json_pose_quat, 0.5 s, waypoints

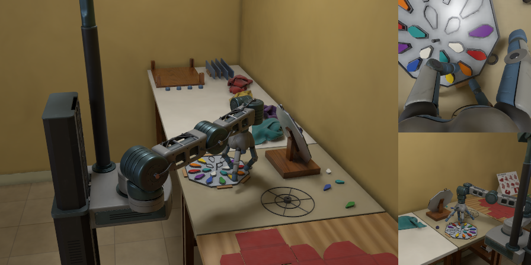R 466 147 42, 0 1 -100, 91 -42 0, 36, tips 0 -28 157, 116 0 145, 0 27 157, -115 0 146. Base. Camera 20 -1304 884, 17 89 -42, 98 -19 0
{"arm": {"position": [0.466, 0.147, 0.042], "rotation": [0.004, -0.844, -0.536, -0.001], "gripper": 0.036, "thumb": [0.000, -0.028, 0.157], "index": [0.116, 0.000, 0.145], "middle": [0.000, 0.027, 0.157], "ring": [-0.115, 0.000, 0.146]}, "base": [0.000, 0.000, 0.000]}

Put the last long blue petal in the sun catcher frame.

{"arm": {"position": [0.515, 0.047, 0.066], "rotation": [-0.005, -0.906, -0.420, 0.055], "gripper": 0.040, "thumb": [0.000, -0.029, 0.157], "index": [0.123, 0.000, 0.138], "middle": [0.000, 0.030, 0.158], "ring": [-0.125, 0.000, 0.138]}}
